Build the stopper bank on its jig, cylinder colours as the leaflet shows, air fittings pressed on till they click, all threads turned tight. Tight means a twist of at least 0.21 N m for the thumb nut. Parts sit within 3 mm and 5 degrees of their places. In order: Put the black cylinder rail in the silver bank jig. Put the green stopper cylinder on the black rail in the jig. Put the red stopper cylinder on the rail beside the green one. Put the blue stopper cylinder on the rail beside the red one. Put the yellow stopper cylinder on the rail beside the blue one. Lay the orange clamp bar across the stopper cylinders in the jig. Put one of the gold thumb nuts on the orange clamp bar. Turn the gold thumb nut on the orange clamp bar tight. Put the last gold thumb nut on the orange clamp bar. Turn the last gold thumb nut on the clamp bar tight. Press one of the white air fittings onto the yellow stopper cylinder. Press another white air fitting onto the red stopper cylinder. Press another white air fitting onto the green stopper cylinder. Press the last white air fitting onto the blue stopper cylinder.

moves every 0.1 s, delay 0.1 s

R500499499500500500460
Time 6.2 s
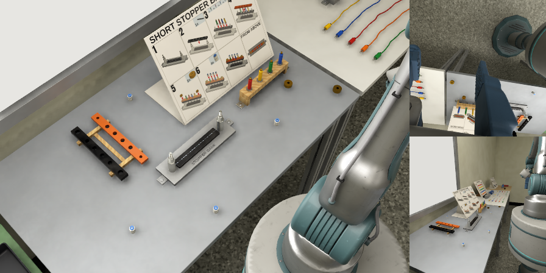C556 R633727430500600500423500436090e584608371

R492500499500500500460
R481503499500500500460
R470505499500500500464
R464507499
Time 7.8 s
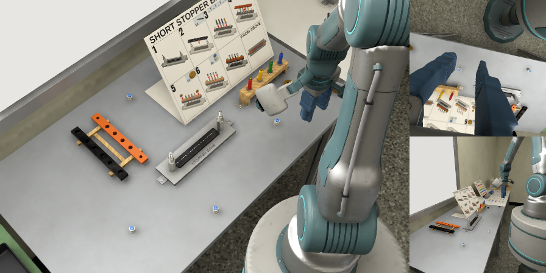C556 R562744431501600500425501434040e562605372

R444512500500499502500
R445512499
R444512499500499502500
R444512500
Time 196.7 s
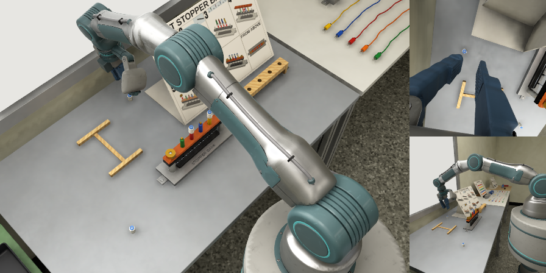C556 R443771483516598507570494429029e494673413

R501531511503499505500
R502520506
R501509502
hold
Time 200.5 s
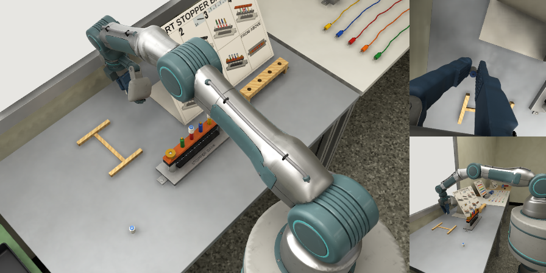C556 R443781486514599505571494430013e493683416

R505450474495501495500
R508452469495500495500
R512458464495500495500
R519471459496501496500
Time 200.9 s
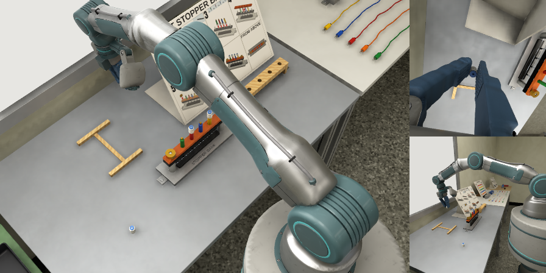C556 R445761474520598498570484431013e494668411

R527484457496501497500
R534493458497500497500
R538498460497500497500
R540501462
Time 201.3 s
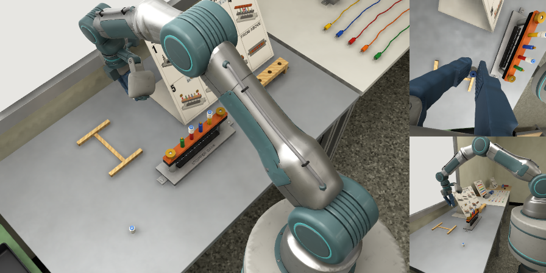C556 R457755457524597495569479431013e499649403

R542501464498500498500
R542501465
R541501465
R538503466499501499500
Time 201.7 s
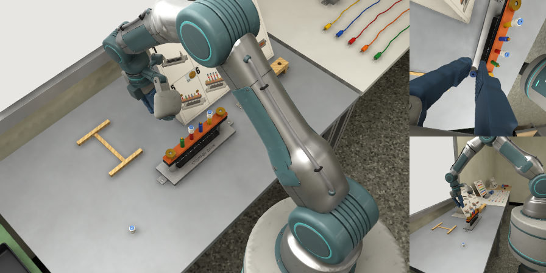C556 R474757441526596493569477431013e507634395

R534506470
R523509480499500499500
R512510490
R504507496
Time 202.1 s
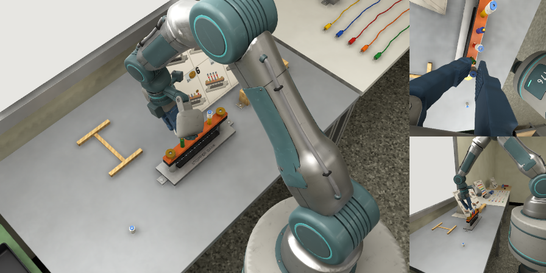C556 R485760431526596493568476431013e512627391

hold
R501499499
hold
R502499500
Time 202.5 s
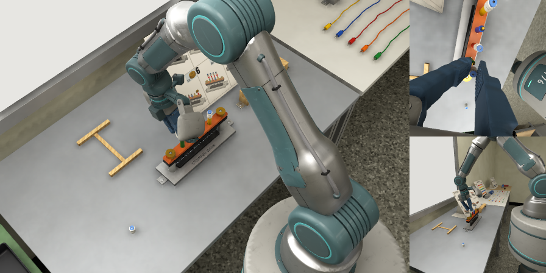C556 R486761430527596492568475431013e512628391

R503501501
R505503502500500501500
R505505502501500501500
R504505501
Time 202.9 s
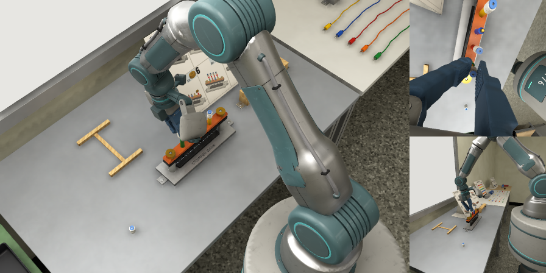C556 R487763431526596492568476431013e512628392

R501504500
R501502500
R501500499
R502500498
